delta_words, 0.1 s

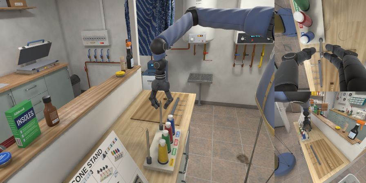R 107 546 1036, 1 100 0, -88 0 47, 27, tips 0 -26 176, 15 25 178, -15 22 177. Base. Camera 1600, -3 39 92, 100 7 0

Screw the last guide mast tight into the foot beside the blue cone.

R right 0 ccw 2 open 2t500499500i500500500m500502501 B500500500
